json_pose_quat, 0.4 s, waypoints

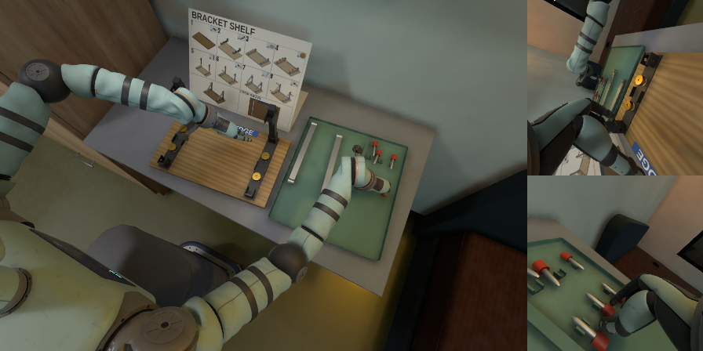R 637 -495 20, 24 2 -97, 10 -99 0, 13, tips 13 22 105, 13 57 106, 5 37 62. L 569 -41 114, 38 3 -92, -7 100 0, 60, tips 13 11 103, 13 -88 104, 6 -37 63. Base. Camera 243 -354 833, 31 22 -92, 46 -89 -5
{"right": {"position": [0.637, -0.495, 0.020], "rotation": [0.005, -0.991, -0.050, -0.120], "gripper": 0.013, "thumb": [0.013, 0.022, 0.105], "index": [0.013, 0.057, 0.106], "middle": [0.005, 0.037, 0.062]}, "left": {"position": [0.569, -0.041, 0.114], "rotation": [0.195, -0.033, 0.980, 0.008], "gripper": 0.060, "thumb": [0.013, 0.011, 0.103], "index": [0.013, -0.088, 0.104], "middle": [0.006, -0.037, 0.063]}, "base": [0.000, 0.000, 0.000]}

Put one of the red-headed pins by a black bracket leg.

{"right": {"position": [0.637, -0.495, 0.017], "rotation": [0.005, -0.991, -0.050, -0.121], "gripper": 0.007, "thumb": [0.013, 0.028, 0.105], "index": [0.013, 0.051, 0.106]}, "left": {"gripper": 0.061, "thumb": [0.013, 0.011, 0.104], "index": [0.014, -0.089, 0.105]}}
